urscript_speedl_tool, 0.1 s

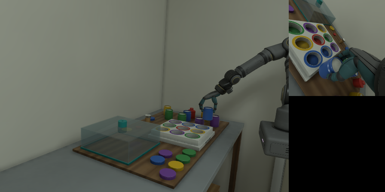R 360 280 1165, 0 100 0, -95 0 32, 46, tips 13 10 104, 18 69 105, 3 68 105. Base. Camera 420, 1 18 98, 100 -4 0

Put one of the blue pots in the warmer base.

speedl(in_tool([0.093, 0.036, 0.049, 0.01, 0.00, -0.04]), a=5)
rq_move(155)
set_thumb([0.000, 0.000, 0.000])
set_index([0.000, 0.000, 0.000])
set_middle([0.000, 0.000, 0.000])
set_base([0.000, 0.000, 0.00])
